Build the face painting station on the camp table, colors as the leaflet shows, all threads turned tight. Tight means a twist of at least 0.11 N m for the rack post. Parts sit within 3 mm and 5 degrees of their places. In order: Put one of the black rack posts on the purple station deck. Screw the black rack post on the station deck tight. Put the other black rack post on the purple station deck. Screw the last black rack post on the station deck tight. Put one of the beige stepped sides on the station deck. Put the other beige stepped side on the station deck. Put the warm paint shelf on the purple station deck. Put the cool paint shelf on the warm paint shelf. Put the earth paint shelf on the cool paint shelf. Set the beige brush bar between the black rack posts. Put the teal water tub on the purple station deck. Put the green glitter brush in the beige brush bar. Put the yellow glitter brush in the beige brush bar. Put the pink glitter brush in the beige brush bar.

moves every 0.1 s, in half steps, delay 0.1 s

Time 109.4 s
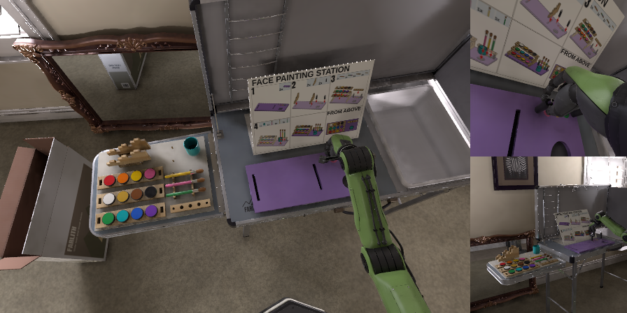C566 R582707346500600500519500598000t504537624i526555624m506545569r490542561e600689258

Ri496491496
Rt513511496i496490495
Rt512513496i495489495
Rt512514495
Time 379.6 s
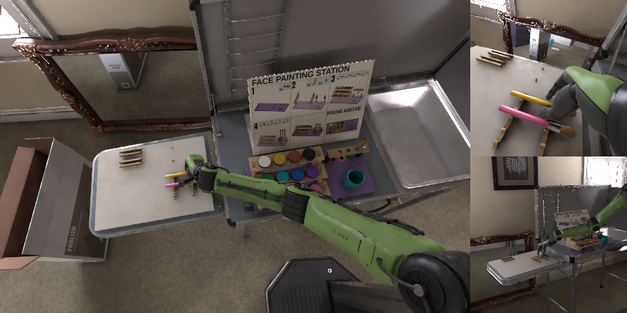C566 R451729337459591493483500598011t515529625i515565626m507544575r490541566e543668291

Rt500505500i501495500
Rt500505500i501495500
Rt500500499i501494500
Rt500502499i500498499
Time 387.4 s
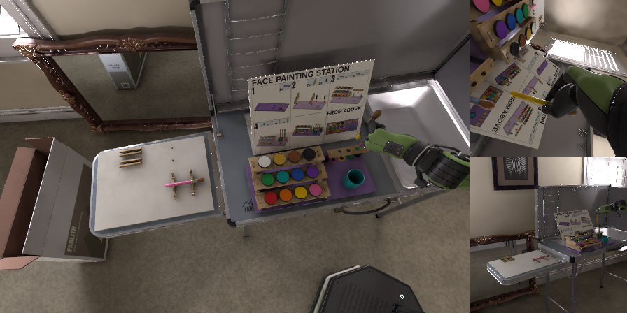C566 R595660348502541591400497504000t515536624i516557625m507544564r490542556e687662298

hold
hold
R499500498
hold
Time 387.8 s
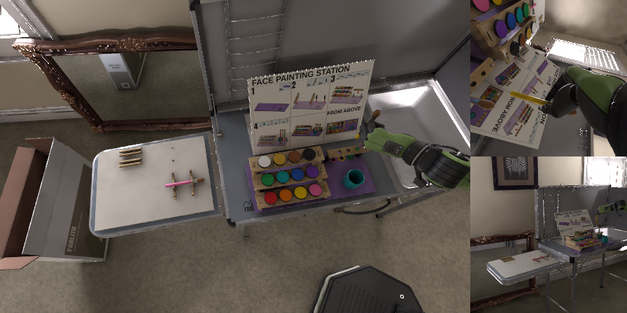C566 R596660348502541591400497504000t515536624i516557625m507544564r490542556e687662298

hold
hold
R499502505503496501500 B500500500
R495506515505490501500
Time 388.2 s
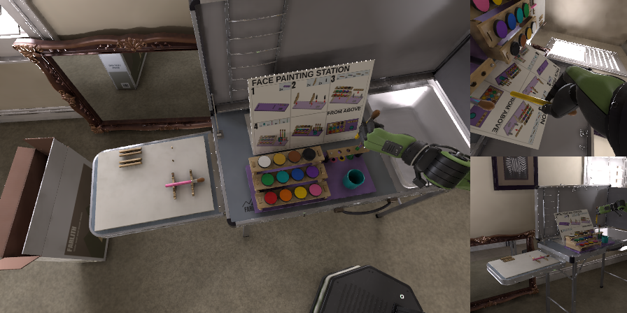C566 R595660348502541591400497504000t515536624i516557625m507544563r490542556e687662298

R491514524511480503500
R490520529514472503500
R492524526511468503500
R493524520510466501500
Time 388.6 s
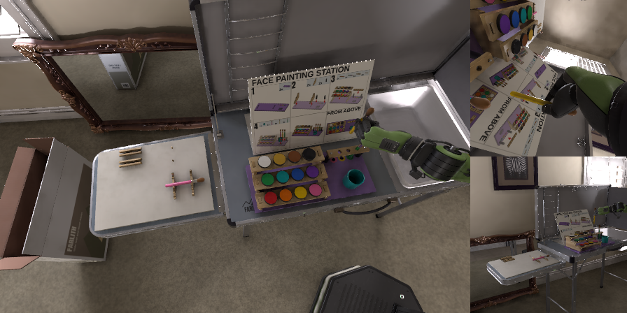C566 R593663353488534593401496489000t515536624i516557625m507544563r490542556e693657300

R497524514507464500500
R500524507506462499500
R504524500503460498500
R507524496501460497500
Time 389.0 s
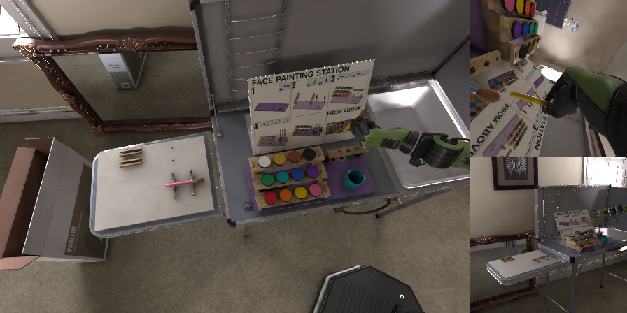C566 R592668356464529589407497464000t515536624i516557625m507544563r490542556e701646304

R512524493498462497500
R516522488495462496500
R520520483494462494500
R523518479493462492500
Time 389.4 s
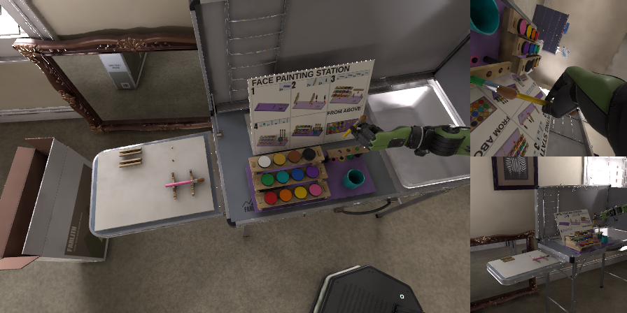C566 R593673353442532575420499439000t515536624i516557625m507544563r490542556e705635308

R524516478490466492500
R524516478490470492500
R519518482491484493500
R512520488495498496500
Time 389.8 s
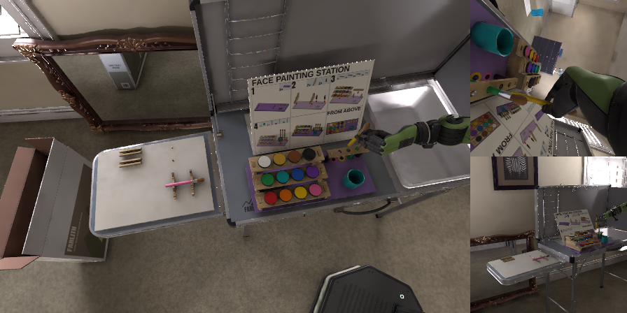C566 R598677348429539558436498423000t515536624i516557625m507544563r490542556e705625311

R505518492496506498500
R502514496499508498500
hold
hold
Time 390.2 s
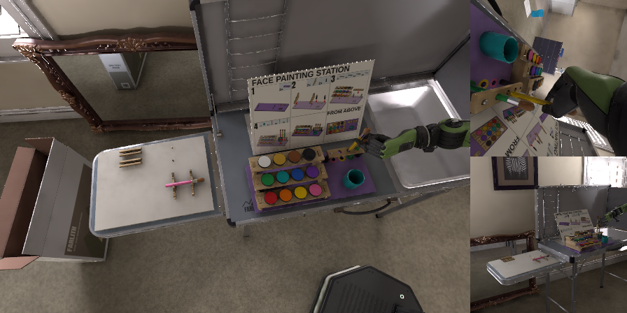C566 R599680347431541560434498425000t515536624i516557625m507544563r490542556e706626310

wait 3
R497500499498502501500
R498502501499506503500t503516494m500501499r500501500
R498504501498506504500
R498504501498506501500
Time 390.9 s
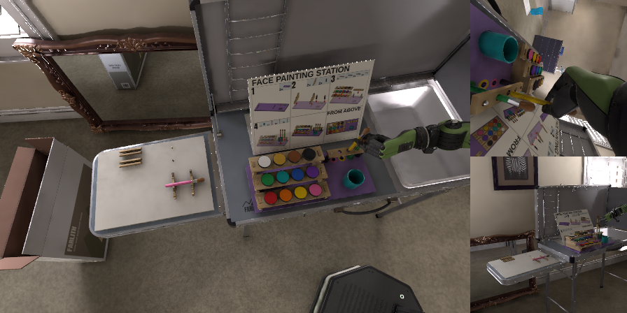C566 R599680347432541561432497427000t515536624i516557625m507545563r490543556e706627310

R497502499498504501500
hold
R500500500500502500500
hold
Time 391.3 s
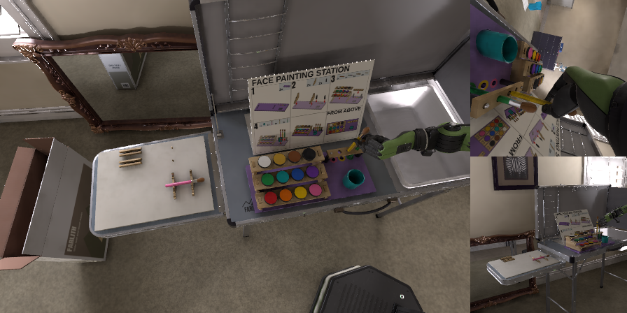C566 R598681347434541562430495429000t515536624i516557625m507545563r490543556e707629309

hold
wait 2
R502502499
R502504499502502499500
R500506500502506499500
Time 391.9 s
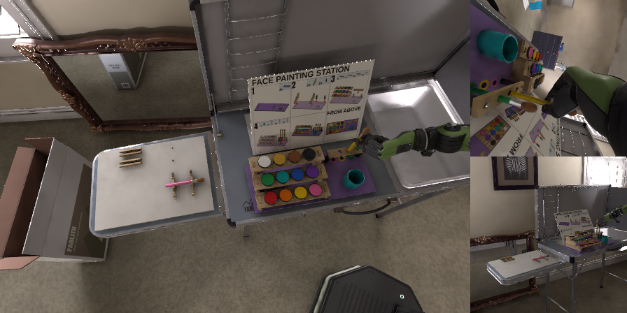C566 R599681348434541563430496429000t515536624i516557625m507545563r490543556e706629309

R499506498502508499500
R499508498500508500500
R498508497500508500500
R499506498500508500500
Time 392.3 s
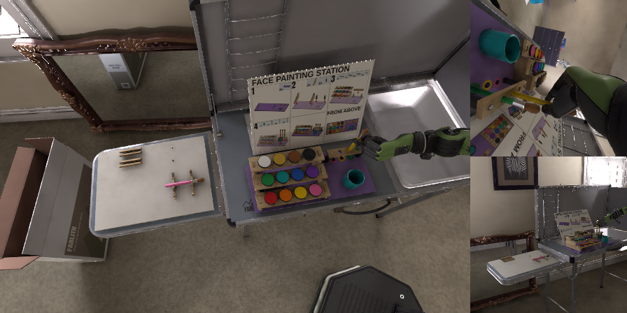C566 R599683348438541567426497433000t515536624i516557625m507545563r490543556e707631308

R499504498500506500500
hold
hold
hold
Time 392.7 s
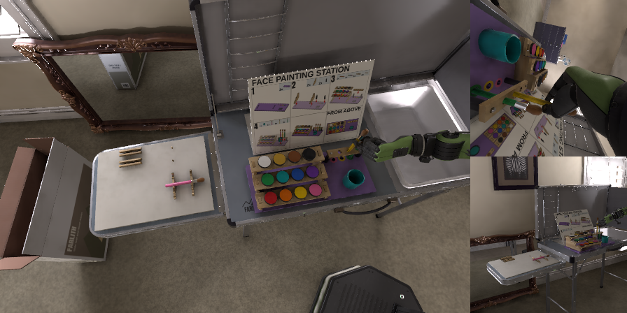C566 R599684347440541569424497435000t515536624i516557625m507545563r490543556e707633307

R500500500500502500500
R500502500500504500500
R499506498500508500500
R499508498500512500500
R497510499500514500500
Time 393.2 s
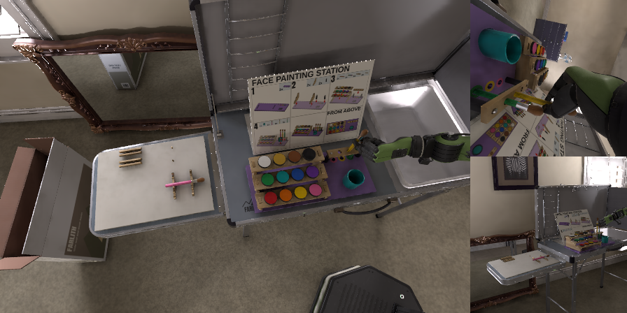C566 R599685347443541571421497439000t515536624i516557625m507545563r490543556e708635306

R497510499500516500500
R496512498500516500500
R499512498500516500500
R499512498500514500500
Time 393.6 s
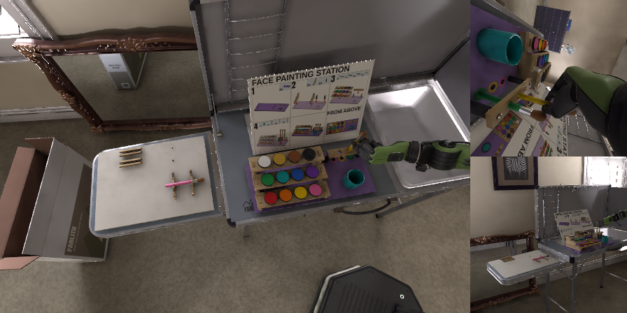C566 R599687347451542577415497448000t515536624i516557625m507545563r490543556e708641303

R497510499501514502500
R496512498500512500500
R496512498500510500500
R499512498500510500500
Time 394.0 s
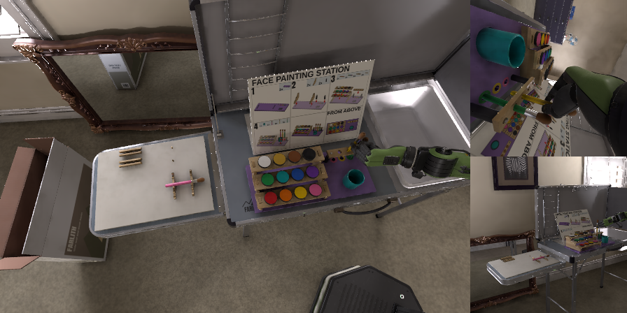C566 R599689347458541581410496456000t515536624i516557625m507545563r490543556e707648299

R499512498500508500500
R499510498500506500500
R497510499500506500500
R497510499500506500500
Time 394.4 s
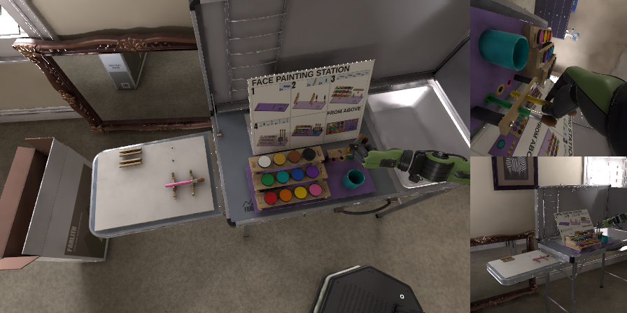C566 R599692347463541583408496461000t515536624i516557625m507545563r490543556e706653296

R499512498500504500500
R500512500500504500500
R500512500
R500510500500502500500
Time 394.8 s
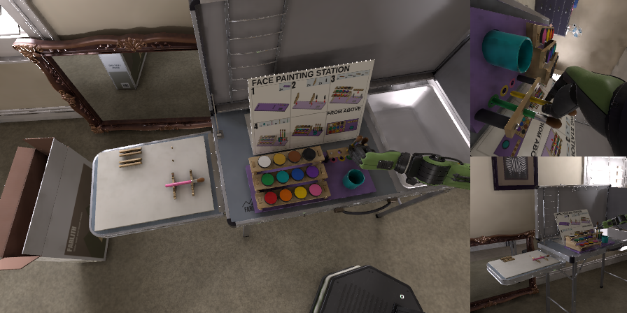C566 R598694347466541584407496464000t515536624i516557625m507545563r490543556e705657293

R499510498500502500500
R499510498500502500500
hold
R500504500
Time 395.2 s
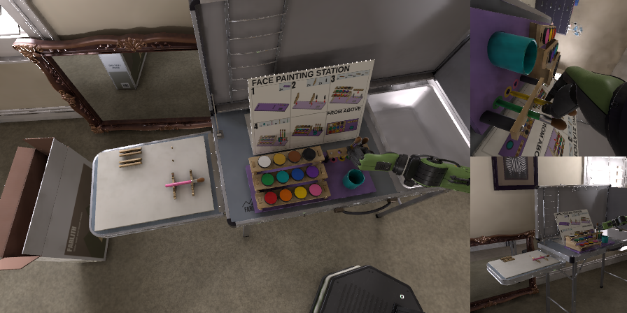C566 R598696347467541585406496465000t515536624i516557625m507545563r490543556e704660291

hold
hold
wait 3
R500504500500502500500
R499506498
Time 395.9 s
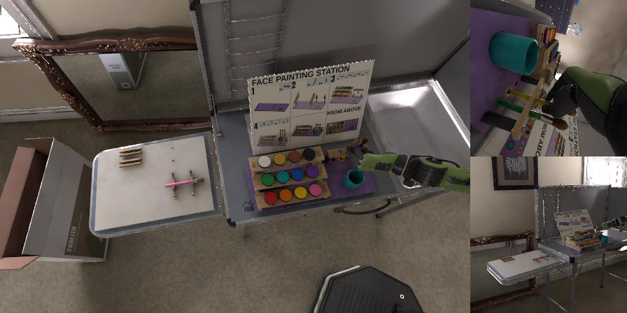C566 R598697347467541585406496465000t515536624i516557625m507545563r490543556e704660291

R499506498
R500506500
R500508500
R500508500
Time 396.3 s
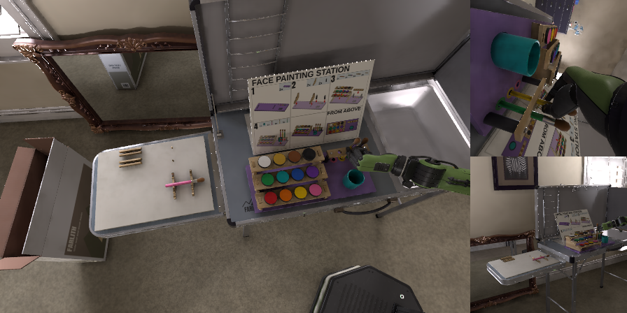C566 R598698347468541585406496466000t515536624i516557625m507545563r490543556e703662290

R499506498
R500506500500502500500
R500506500
R500504500
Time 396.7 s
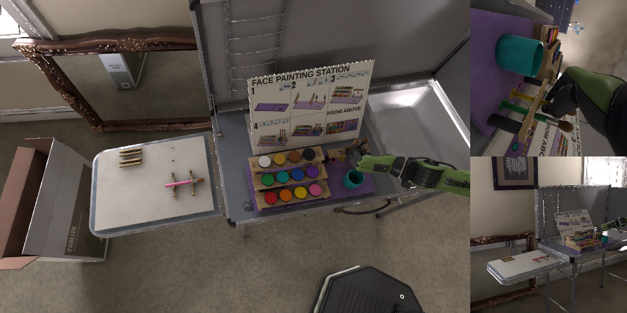C566 R598699347468541585406496467000t515536624i516557625m507545563r490543556e703663289

hold
hold
R500502500t501516495i503482493
hold
R499504498
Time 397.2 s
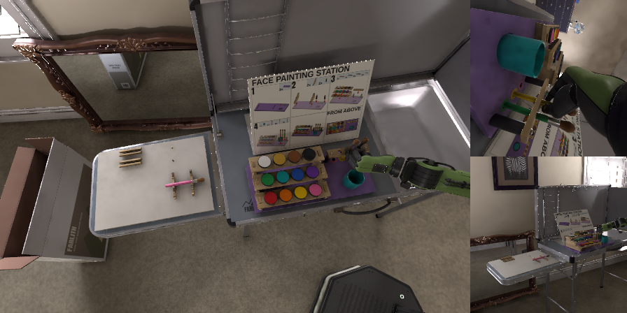C566 R598700347468541585406496467000t515536624i516557625m507545563r490543556e702664288

R499504498
R502506499
hold
R500502500
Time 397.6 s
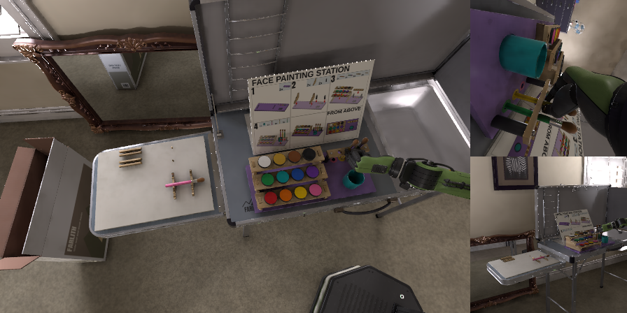C566 R598701347468541585406496467000t515536625i516556625m507545563r490543556e702665288

hold
hold
hold
Rt501509498i501491497
Rt501500500i500499500
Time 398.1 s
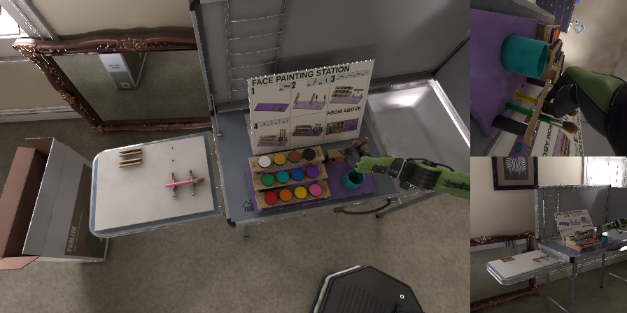C566 R598701347468541585406496467000t514536625i516557625m507545563r490543556e702665288

Rt500499500i500501500
Rt500497500i500503500
Rt500497499i499504499
Rt500494500i499506500m500500502r500499502
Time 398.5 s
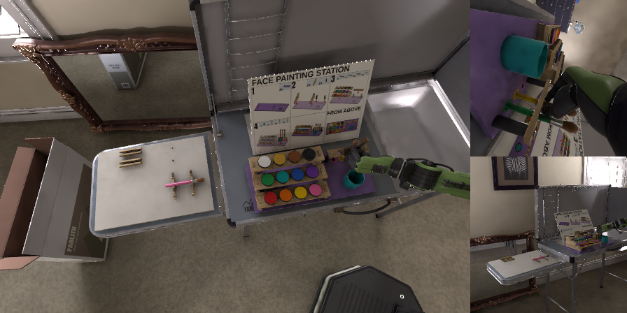C566 R598701347468541585406496467004t514533625i516559626m507545563r490543556e702665288

Rt501495500m500498506r500499505
Rt501497500m500499504r500499505
Rm499499507r500499505
Rt501497500r500499505
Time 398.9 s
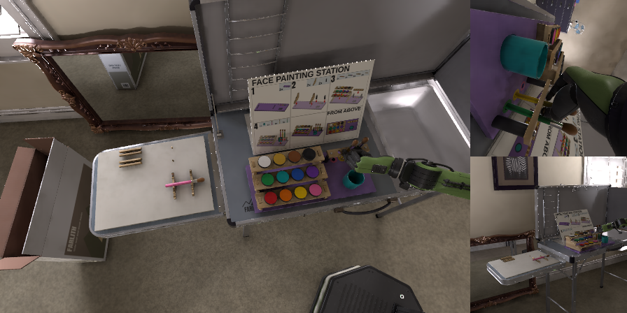C566 R598701347468541585406496467009t514530624i515565626m507544567r490542560e702665288

R503498498m500500505r500499504
R505494492499500498500m500500502r500499503
R507484484497500495500t501496501m500500502
R511470472494498494500m500500502
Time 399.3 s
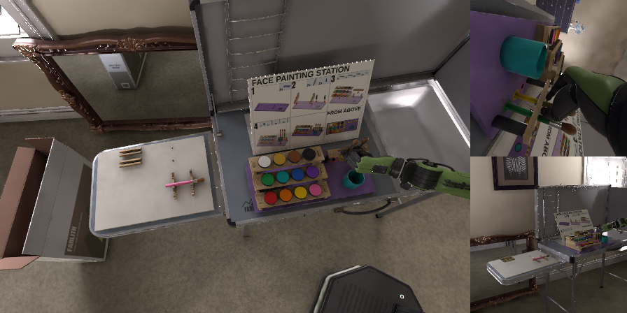C566 R598701347469542585406497467010t515530624i515565626m506543572r490541565e703664288

R514446468495498491500t500499501
R511422472494500490500t499501500
R507414484494504490500
R502422496492510495500
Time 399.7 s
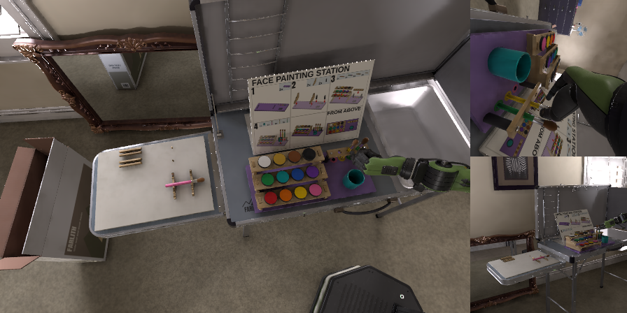C566 R601691341471547583406501466012t516527625i515565626m507543574r490540566e708652296

R502444511490518503500t500501500
R503470524486526511500
R505490532481530516500
R506498534481530518500
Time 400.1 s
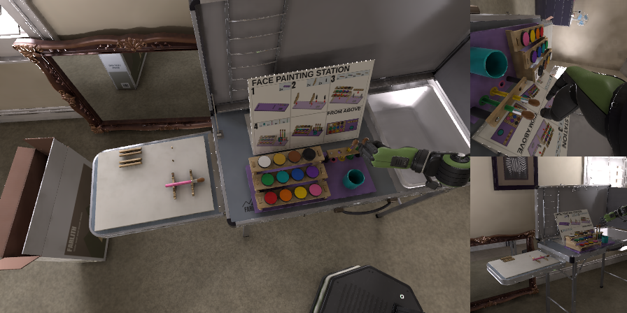C566 R602679343480553582403498478011t515528625i515565626m507543574r490540566e707637306

R508500533482530517500
R507500531482530517500
R506498529482530520500
R505498527482530520500
